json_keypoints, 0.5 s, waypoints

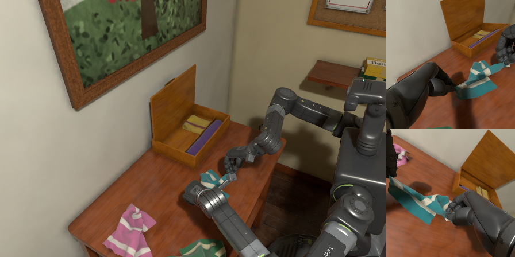R 473 113 128, 6 12 -99, 99 -16 4, 0, tips 17 45 124, 21 59 125, 4 53 126, -12 50 122, -28 52 109. L 520 294 136, -1 -37 -93, -94 31 -12, 0, tips 11 -43 125, 19 -48 125, 3 -50 127, -12 -47 122, -28 -49 109. Camera 237 894 982, 37 -69 -62, -88 -47 0
{"right": {"points": [466.1, 99.2, 247.2, 463.1, 114.8, 127.9, 482.8, 111.7, 128.6], "thumb": [16.5, 44.6, 124.0], "index": [21.4, 58.5, 124.7], "middle": [3.9, 52.9, 126.2], "ring": [-12.3, 50.4, 121.7], "little": [-27.9, 52.1, 109.2]}, "left": {"points": [520.9, 339.1, 246.8, 510.8, 297.4, 134.3, 529.6, 291.2, 136.7], "thumb": [10.6, -43.2, 124.8], "index": [18.9, -48.2, 124.8], "middle": [3.3, -49.6, 127.3], "ring": [-12.2, -47.0, 121.9], "little": [-27.6, -48.7, 109.3]}}

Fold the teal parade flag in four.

{"right": {"points": [455.7, 51.3, 307.3, 451.6, 68.4, 188.2, 471.6, 68.1, 189.2], "thumb": [17.6, 64.4, 115.2], "index": [20.6, 49.1, 121.3], "middle": [4.7, 45.3, 122.5], "ring": [-12.3, 50.5, 121.7], "little": [-27.9, 51.7, 109.2]}, "left": {"points": [493.2, 291.1, 314.0, 484.0, 255.6, 199.3, 503.4, 250.2, 201.2], "thumb": [17.7, -67.8, 114.6], "index": [19.6, -35.1, 118.6], "middle": [4.7, -40.6, 122.4], "little": [-27.0, -49.0, 109.2]}}
